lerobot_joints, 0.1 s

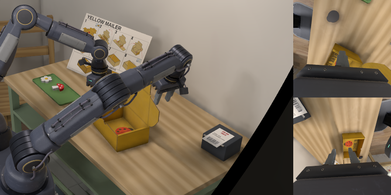R joints 13 41 28 51 -19 89 -76, 596 -221 244, 3 34 -94, -100 10 0, 40. L joints -11 41 12 83 -29 66 -39, 519 86 118, 0 -1 -100, 96 29 0, 0. Torso joints 463. Base. Camera -441 -1342 1161, 56 65 -51, 78 -62 7
{"right_j1.pos": 13.3, "right_j2.pos": 41.2, "right_j3.pos": 28.2, "right_j4.pos": 51.2, "right_j5.pos": -18.7, "right_j6.pos": 89.1, "right_j7.pos": -76.4, "right_grip.pos": 36, "left_j1.pos": -10.7, "left_j2.pos": 41.3, "left_j3.pos": 11.9, "left_j4.pos": 82.9, "left_j5.pos": -28.8, "left_j6.pos": 66.3, "left_j7.pos": -39.1, "left_grip.pos": 0, "t1.pos": 462.6, "forward.pos": 0.0, "left.pos": 0.0, "turn_left.pos": 0.0}

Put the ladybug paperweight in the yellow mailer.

{"right_j1.pos": 13.3, "right_j2.pos": 41.2, "right_j3.pos": 28.2, "right_j4.pos": 51.3, "right_j5.pos": -18.7, "right_j6.pos": 89.1, "right_j7.pos": -76.3, "right_grip.pos": 36, "left_j1.pos": -9.0, "left_j2.pos": 40.3, "left_j3.pos": 12.9, "left_j4.pos": 85.3, "left_j5.pos": -29.7, "left_j6.pos": 65.4, "left_j7.pos": -44.4, "left_grip.pos": 36, "t1.pos": 462.6, "forward.pos": -0.2, "left.pos": -0.1, "turn_left.pos": 0.0}
